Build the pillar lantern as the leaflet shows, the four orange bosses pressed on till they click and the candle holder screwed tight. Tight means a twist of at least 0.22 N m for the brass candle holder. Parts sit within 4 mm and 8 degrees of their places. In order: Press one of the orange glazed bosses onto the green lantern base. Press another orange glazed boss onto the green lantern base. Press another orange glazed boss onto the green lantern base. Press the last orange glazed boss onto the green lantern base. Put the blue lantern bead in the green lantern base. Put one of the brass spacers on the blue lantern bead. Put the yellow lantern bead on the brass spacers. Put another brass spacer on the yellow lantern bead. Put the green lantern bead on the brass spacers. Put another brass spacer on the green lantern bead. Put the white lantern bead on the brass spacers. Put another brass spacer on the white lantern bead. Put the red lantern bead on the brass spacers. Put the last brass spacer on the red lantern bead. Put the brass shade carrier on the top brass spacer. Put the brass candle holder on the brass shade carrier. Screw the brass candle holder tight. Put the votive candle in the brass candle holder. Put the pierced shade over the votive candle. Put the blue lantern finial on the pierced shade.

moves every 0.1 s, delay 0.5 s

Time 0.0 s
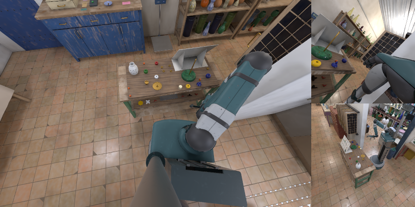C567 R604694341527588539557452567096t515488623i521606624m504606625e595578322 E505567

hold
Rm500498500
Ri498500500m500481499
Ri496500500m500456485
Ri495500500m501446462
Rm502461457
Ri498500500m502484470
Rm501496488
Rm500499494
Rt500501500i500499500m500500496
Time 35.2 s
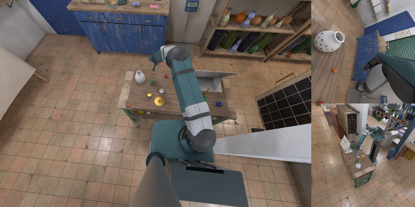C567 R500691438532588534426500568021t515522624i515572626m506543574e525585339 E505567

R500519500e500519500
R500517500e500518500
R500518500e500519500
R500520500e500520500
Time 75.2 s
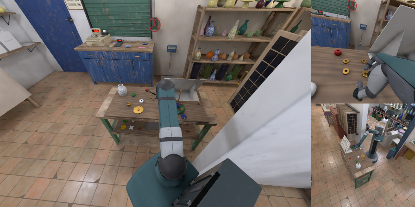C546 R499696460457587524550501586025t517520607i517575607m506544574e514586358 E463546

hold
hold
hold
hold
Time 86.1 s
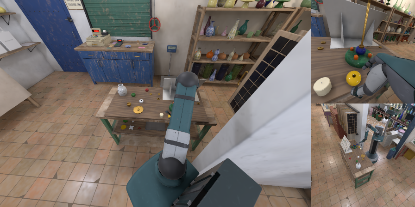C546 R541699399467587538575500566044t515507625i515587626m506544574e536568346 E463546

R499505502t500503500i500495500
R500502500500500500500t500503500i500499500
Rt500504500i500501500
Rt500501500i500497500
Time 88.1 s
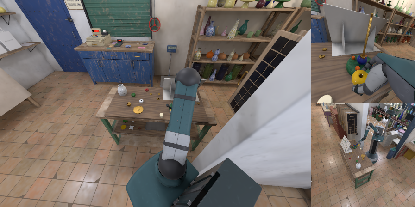C546 R543683408467587537575500566031t515514624i515576625m506544565e533557337 E463546

R515449511500502500500
R519451514500503500500
R522456516500503500500
R525472519500504500500
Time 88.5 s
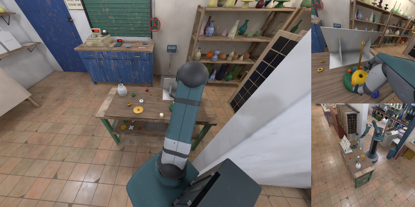C546 R548663411468587538576500565031t515514624i515575625m506545563e531547324 E463546

R526488519500504500500
R520503514
R512509508
R506507503501501500500
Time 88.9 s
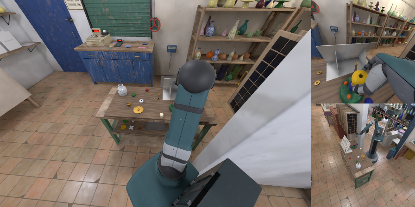C546 R555641417469587539579500561031t515514624i515575625m506545563e529541312 E463546

hold
hold
hold
R496501506500499500500
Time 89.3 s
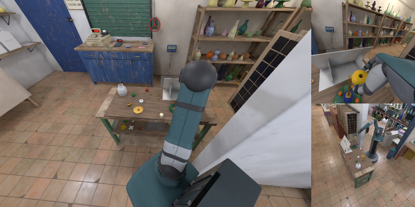C546 R564638424471587540581501558031t515514624i515575625m506545563e532543316 E463546

R492501512500498500500
R489502518500497500500
R489503520500496500500
R491505515
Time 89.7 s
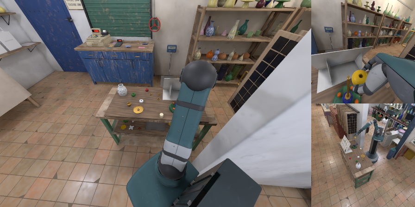C546 R565638424471586541582500557031t515514624i515575625m506545563e532543317 E463546

R494506509500498500500
R497506504
R499508501
R499513500
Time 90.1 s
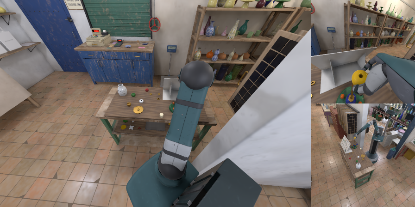C546 R562639430470587540580500560031t515514624i515575625m506545563e532545320 E463546

R500517500
R500523499
R500529499
R500538500
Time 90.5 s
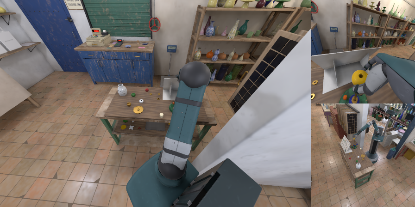C546 R559642434469587539578500562031t515514624i515575625m506545563e532547324 E463546

R500544500
R500547500
R500546500
R500543499
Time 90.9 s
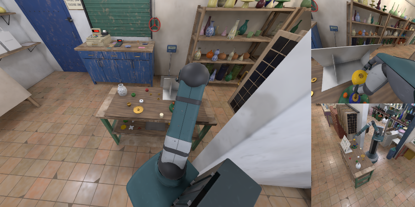C546 R559651433469587539578500562031t515514624i515575625m506545563e533550327 E463546

R501537499
R501527499
R500518500
R500512500
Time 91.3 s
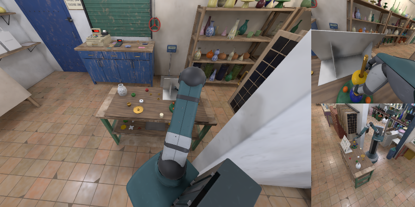C546 R559670434469587539578500562031t515514624i515575625m506545563e536558337 E463546

R501508500
R501504499
Rt499514498i502486497
hold
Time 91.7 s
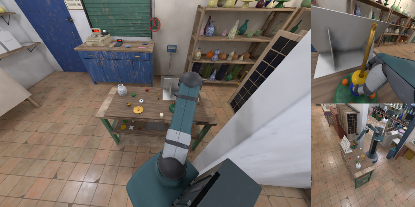C546 R559684433469587539578500562031t515514624i515575625m506545563e539567344 E463546

hold
Rt499513499i501488499
Rt499505501i500499501m500500501
Rt500494502i500515502m500499505
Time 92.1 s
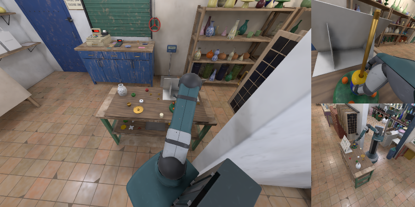C546 R559687434469587539578500562031t515514624i515575625m506545563e540570346 E463546

Rt501481500i500523500m500499508
Rt501477498i500525497m500501507
Rt501482497i500515496m500500506
Rt500490498
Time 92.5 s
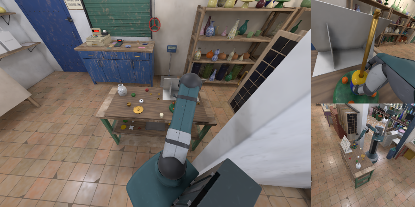C546 R559687433469587539578500562031t514514624i515576626m506545563e540570346 E463546

hold
hold
hold
hold
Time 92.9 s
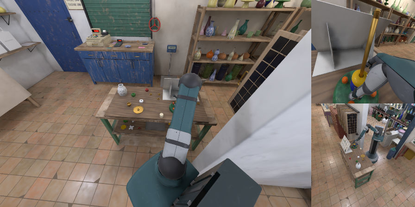C546 R559687433469587539578500562063t515495624i515601625m506545571e540570346 E463546

R503494497500501500500t500511501i500489500
R508488493500502500500
R520484488499504500500t500513500i500490498
R532484487499506500500t500510496i500490487
R543492494499507500500t500512489i501489483
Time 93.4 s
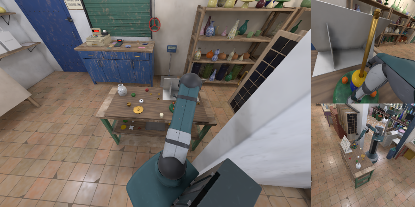C546 R559687433469587539578500562070t515488623i515601625m506544574e540570346 E463546

R550501502499508500500t501512484i501491486
R552508510500507500500t501510487i501498494
R552512514501507499500t500505492i500497498
R550517516501506499500t500503497
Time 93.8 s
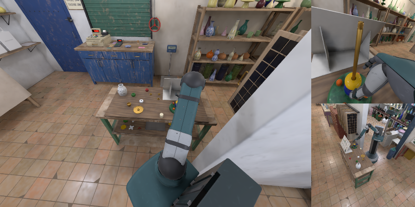C546 R568681429471587540582500557046t515504623i515585622m506544574e542565342 E463546

R549522517501506499500t500502499i500499500
R547525517501505500500t500504499i500498499m500500499
R545527517501505500500t500501500i500499500m500500501
R543528516501504500500t500502499i500496499m500500499
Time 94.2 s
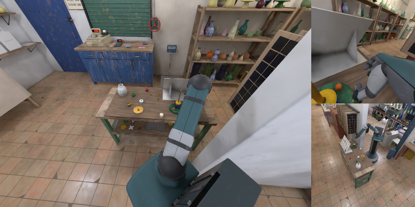C546 R589684433476587543588501548028t516517607i516577608m506544574e551572343 E463546

R538528514501504499500t500499500i500500501m500500501
R527523509
R516516505
R507508502i500501500
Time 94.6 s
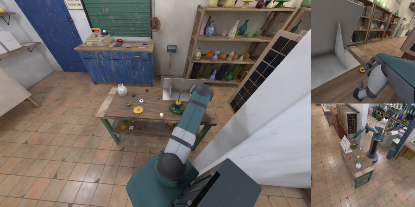C546 R606693440479587545591501542024t516520606i516574607m506544573e558585347 E463546

hold
hold
hold
R501501503
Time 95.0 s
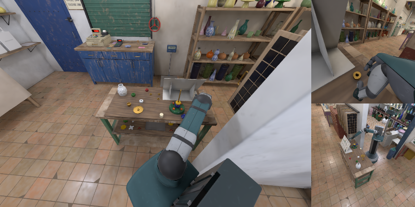C546 R620704446481587546593500538024t516520606i516574608m506544574e565606350 E463546

R500504506
R499508509
R499510511500499500500
R500511510
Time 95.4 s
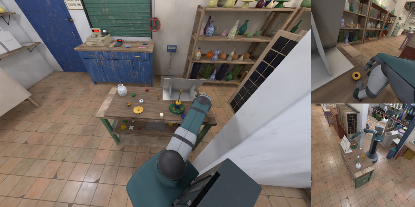C546 R621705446481587546593500538025t516519606i516574608m506544574e566607350 E463546

R500512508t501504501i501495500
R500511505
R500508503500500500500i500495500
Rt500502500i500495500
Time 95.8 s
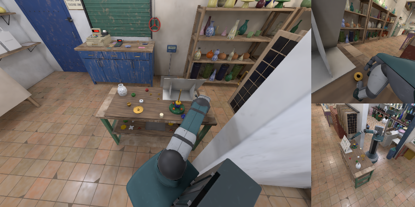C546 R621707449481587546592500538025t516519606i516575608m506544574e566611351 E463546

Rt500503499i500495500
Ri501495500
Rt501503500i501495500
Rt500500499i500498499
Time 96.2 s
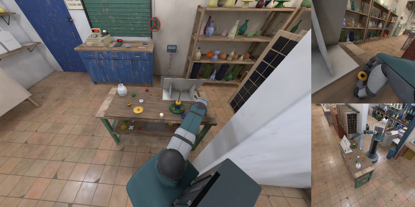C546 R621712452480587546592500539019t517523607i517570608m506544574e565621351 E463546

Rt500503499i500497498m500500498
Rt500506498i501494497m500500497
Ri501494497m500500497
R499499500t500507498i501492497m500500497
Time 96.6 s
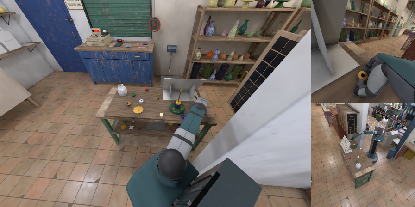C546 R621712452480587546592500539015t517525606i518565608m506544574e565621351 E463546

R498493499m500500497
R495484498m500500497
R488469495500499500500i502491496m500500497
R481459492500498500500
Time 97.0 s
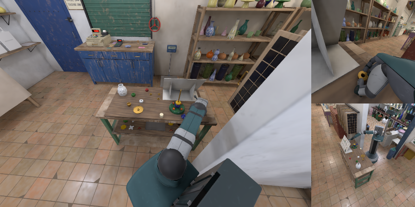C546 R621712452480587546592500539013t517526607i518565608m506544572e565621351 E463546

R475454489500497500500m500500497
R471453488499497500500
R469454488499497500500m500500497
R468454488499497500500
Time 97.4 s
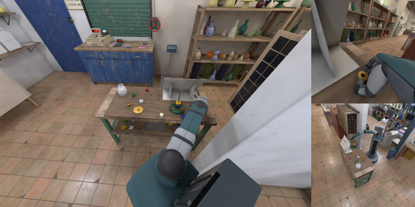C546 R619708451480587546592500539013t517527607i517565608m506544568e565617351 E463546

R467454488499497500500
R466454488499496501500m500501499
R466454488499496501500
R467455487499496500500
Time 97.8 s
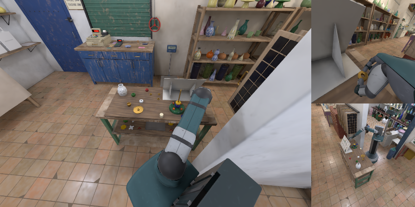C546 R609688446479587546590499543013t517527607i518565608m506544565e560592349 E463546

R466455487499496500500
R466455487499496500500
R463458487499495500500
R461463486500495500500
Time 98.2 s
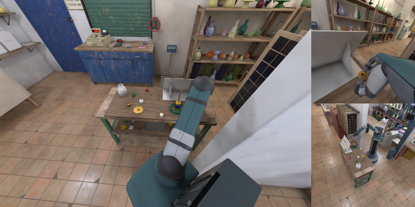C546 R595668441477587544588500547013t517527607i518565608m506545563e552571342 E463546

R459476485500495501500
R462491486499495501500
R472504491499496500500
R483510496500497500500
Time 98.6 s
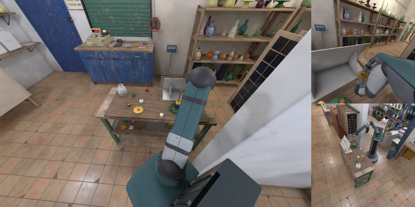C546 R581649435474587543585499552013t517527607i518565608m506545563e542555331 E463546

R491508499
hold
hold
R500500500
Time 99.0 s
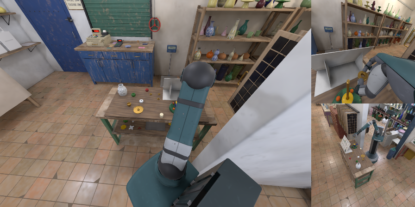C546 R565642428471587541581500559013t517527607i518565608m506545563e533546321 E463546

R500500501
R498500505
R495501509500499500500
R492502513500498500500
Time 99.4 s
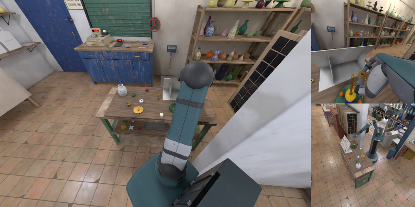C546 R563644427470587540580500560013t517527607i518565608m506545563e533546321 E463546

R491503515500498500500
R493504512500498500500
R496506507
R498507503
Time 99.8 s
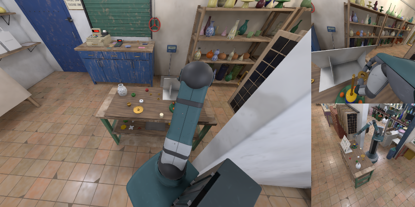C546 R562644429470587540580500560013t517527607i518565608m506545563e533546322 E463546

R499509501
R500513500
R500519500
R500527500
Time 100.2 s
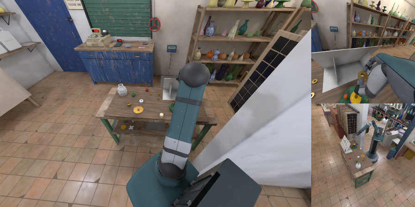C546 R559646434469587539578500562013t517527607i518565608m506545563e533549326 E463546

R500533500
R500543500
R500549500
R500548500
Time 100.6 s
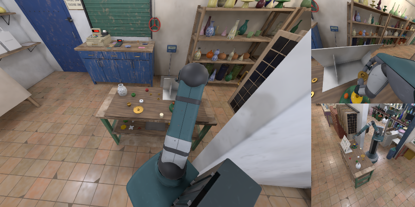C546 R559651435469587539578500562013t517527607i518565608m506545563e533550328 E463546

R500541500t501507497
R500531500
R501522499
R501514500
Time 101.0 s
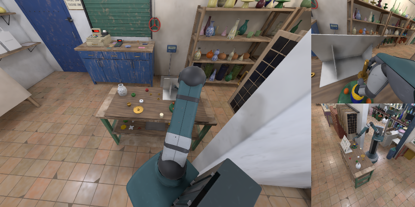C546 R558667435469587539578500562013t517527607i518565608m506545563e536557336 E463546

R501508500
R500504500
hold
hold
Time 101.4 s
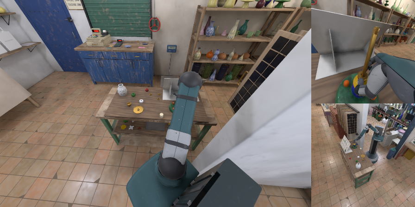C546 R558683435469587539578500563013t517527607i518565608m506545563e538567345 E463546

Rt500506499i500493499
Rt501501506i498502509m500500501
Rt501486516i497520517m500499505
Rt497473517i497535515m500498508
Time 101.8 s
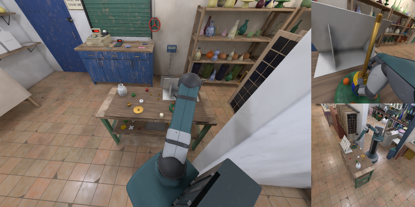C546 R559686435469586539578500562013t518527607i518565608m506545563e539570347 E463546

Rt498469509i498536508m500500506
Rt499476500i501517499m500500506
Rt499487498i501508498m500500504
Rm500500503
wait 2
